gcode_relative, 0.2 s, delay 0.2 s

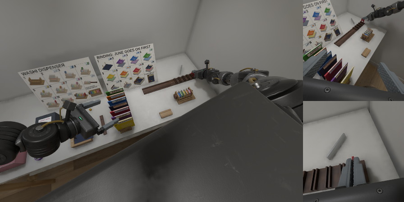R 536 -693 870, 79 -13 -60, -16 -99 0, 4. L 378 26 1159, 29 -80 -53, -95 -30 -6, 110. Base. Camera 107 -33 1607, 43 -25 -87, -50 -87 0

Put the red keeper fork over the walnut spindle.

T1 G91 G1 X-7.4 Y6.9 Z29.6 A0.0 B0.0 C0.0 S0.4
